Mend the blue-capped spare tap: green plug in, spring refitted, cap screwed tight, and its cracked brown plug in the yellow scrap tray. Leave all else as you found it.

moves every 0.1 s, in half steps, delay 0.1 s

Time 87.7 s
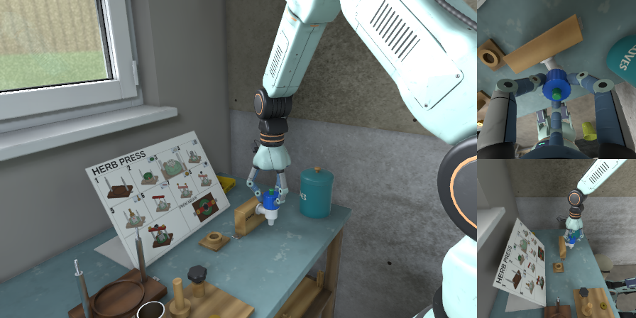C521 R519600438500600500599500485037t500474646i523514645m477513646e540473383

R499500502500612500500
R499500502501610498500
R499498502501574498500
R499498502500530500500
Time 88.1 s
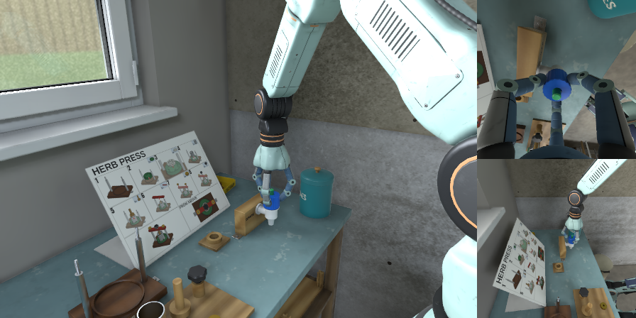C521 R519600439500600500558500419037t500474646i524514646m477513645e540473384

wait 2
Rt500510496i486491494m513492494
Rt500502499i497498499m502499499
Rt500498500i501501500m499501500
Rt500496500i503502500m497502500
R500500500
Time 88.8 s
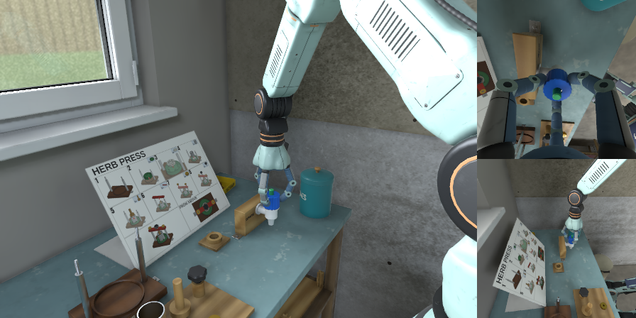C521 R519600439500600500553500415040t500473646i525515646m476515646e540473384

hold
Rt500499500i501500500m498500500
Rt500498500i501500500m498501500
R500500500500484500500t500498501i502500501m498501501
R500500500500440500500t500498501m498501501
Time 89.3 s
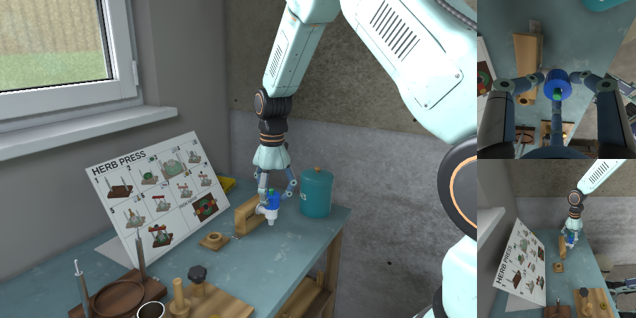C521 R519600439500600500553500415046t500469646i527516646m473516646e540473384

R500500500500404500500
R500500500500390500500t500499500i500501500
R500500500500390500500
R500500500499390502500
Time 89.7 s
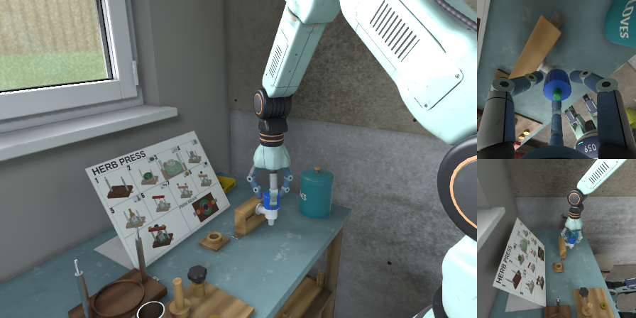C521 R519600439500600500592500461050t500467647i529516647m471517647e540473383

R500500500499390502500
R500500500499388502500
R500500500500388500500
R500500500500388500500
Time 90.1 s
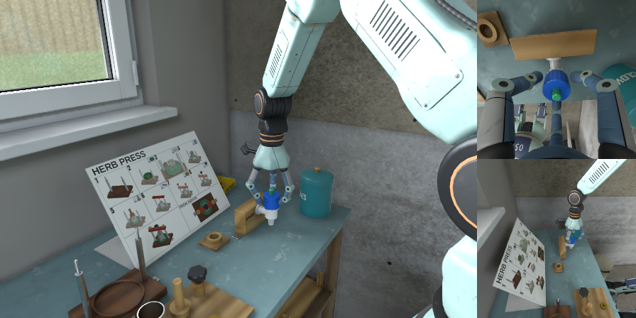C521 R519600439500600500591500542050t500467646i528517647m471517647e540473384

R500500500499390502500
R500500500499390502500
R502500501500390500500
R500500500500388500500
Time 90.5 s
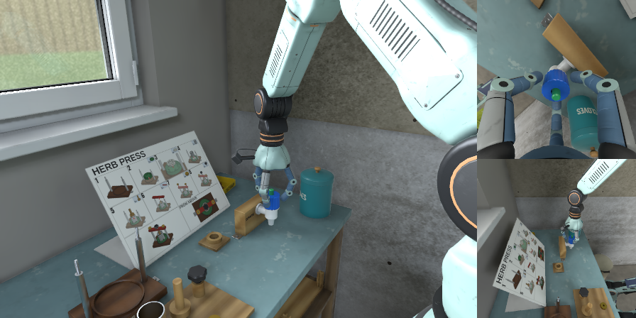C521 R519600439500600500530500595050t500467646i528517647m471517647e540473384

R500500500499388502500
R500500500499390502500
R500500500500390500500
R500500500500388500500
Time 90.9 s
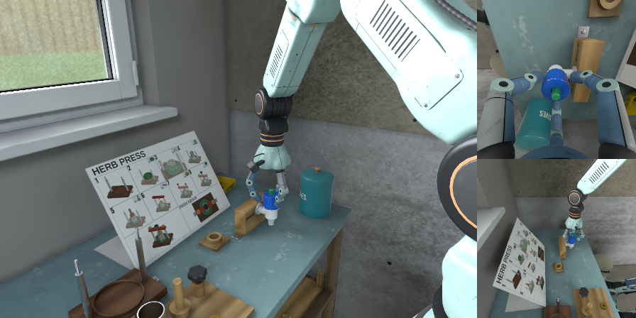C521 R519600439500600500449500586050t500467646i528517647m471517647e540473384

R500500500500388500500
R500500500500390500500
R500500500500390500500
R500500500499390502500
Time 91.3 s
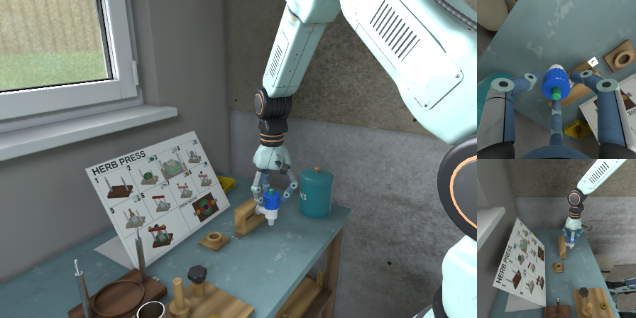C521 R519600439500600500402500520050t500467646i528517647m471517647e540473383

R500500500499390502500
R500500500500388500500
R500500500500388500500
R500500500500390500500
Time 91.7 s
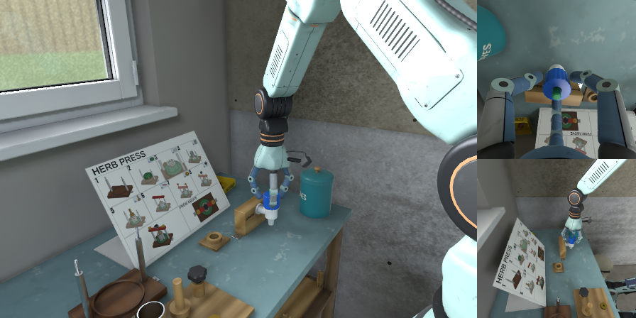C521 R519600439500600500420500440050t500467646i528517647m471517647e540473384

R500500500500390500500
R500500500499388502500
R500500500499406502500
R500500500500450500500
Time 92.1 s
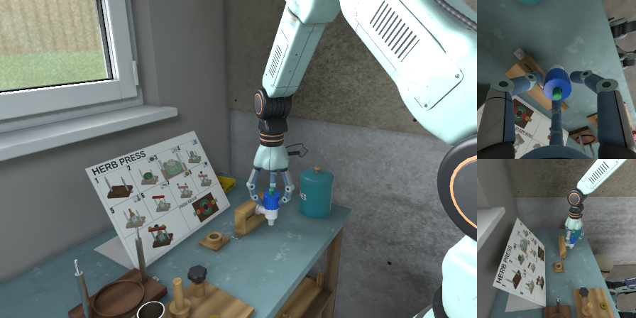C521 R519600439500600500490500400050t500467646i528517647m471517647e540473384

hold
R500500500500498500500
hold
hold
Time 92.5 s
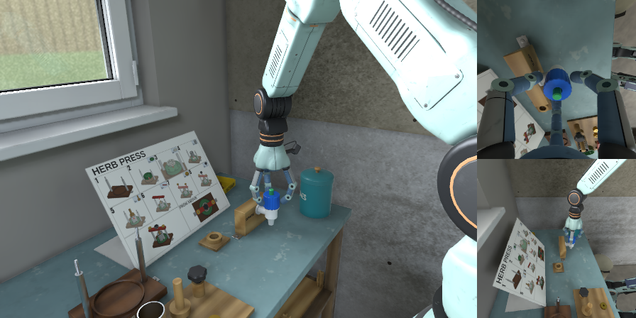C521 R519600439500600500513500401050t500467646i528517647m471517647e540473384

Rt500509500i492495500m508495500
Rt500506499i492495498m508495498
Rt500501500i498498500m502499500
Rt500502500i496497499m504498499
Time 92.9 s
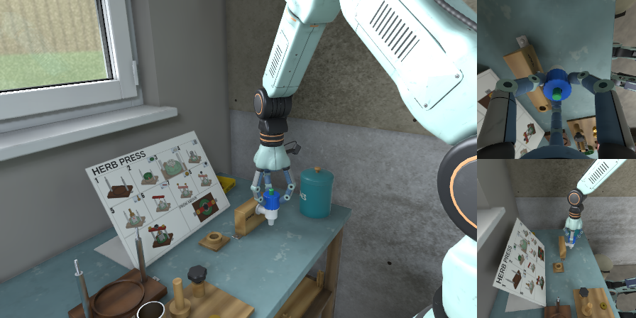C521 R519600439500600500513500401042t500471646i525515647m475514647e540473384

Rt500516494i479488490m521488490
Rt500529486i465480477m535480477
Rt500533481i459477469m540477469
Ri460477470
R500498500500518500500t500531482i461477470m539477470
R500498500500560500500
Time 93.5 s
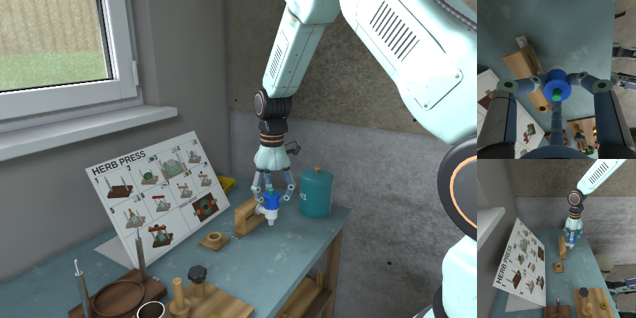C521 R519600439500600500513500401036t500475645i523514646m477514646e540474384

R500498500501596498500
R500498500501610498500
R498498499501610498500
R500498500500612500500
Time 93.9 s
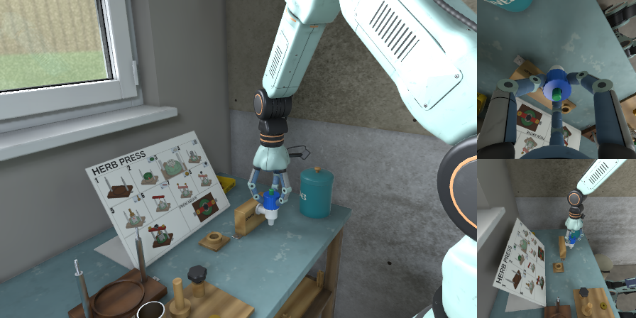C521 R519600439500600500454500411036t500475645i523513646m478514646e540474384

R500498500500610500500
R498498499501612498500i460479470
R498498499501612498500
R497498501501612498500m537476470
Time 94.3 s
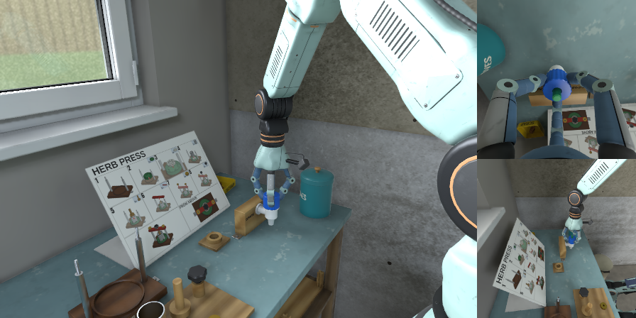C521 R519600439500600500403500474036t500474645i524512646m478514646e540474384

R497498501500612500500
R497498501500612500500
R499498502501612498500
R497498501501610498500
